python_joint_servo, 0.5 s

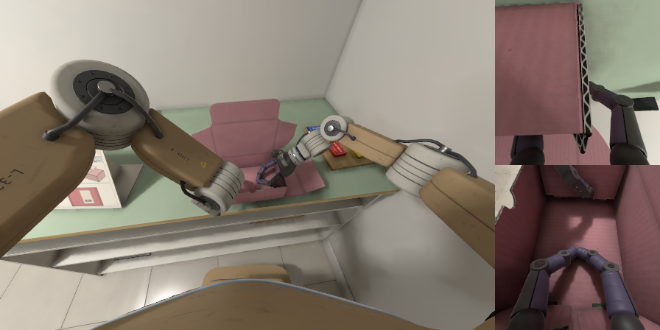R joints 67 21 -72 60 -64 19 115, 442 -59 16, -10 73 -68, 99 13 1, 0, tips 0 -7 144, 0 4 145. L joints 100 -15 -130 104 -75 -37 132, 438 92 34, 69 8 -72, -12 99 0, 31, tips 0 19 146, 0 -29 147. Torso joints 465. Base. Head -2 51. Camera 98 -4 529, 63 -2 -78, -3 -100 0
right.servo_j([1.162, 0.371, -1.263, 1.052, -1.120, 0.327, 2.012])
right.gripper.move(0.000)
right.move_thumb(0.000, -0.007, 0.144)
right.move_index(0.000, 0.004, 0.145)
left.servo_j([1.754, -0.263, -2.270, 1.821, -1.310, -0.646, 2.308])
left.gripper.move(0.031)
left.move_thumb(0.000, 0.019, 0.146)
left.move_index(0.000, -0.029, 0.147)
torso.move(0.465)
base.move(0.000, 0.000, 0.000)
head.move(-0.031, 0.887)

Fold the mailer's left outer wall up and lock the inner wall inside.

right.servo_j([1.148, 0.365, -1.274, 1.027, -1.109, 0.333, 1.994])
right.move_thumb(0.000, 0.009, 0.137)
right.move_index(0.000, -0.019, 0.132)
left.servo_j([1.755, -0.260, -2.269, 1.819, -1.308, -0.643, 2.305])
left.gripper.move(0.012)
left.move_thumb(0.000, 0.009, 0.145)
left.move_index(0.000, -0.026, 0.146)
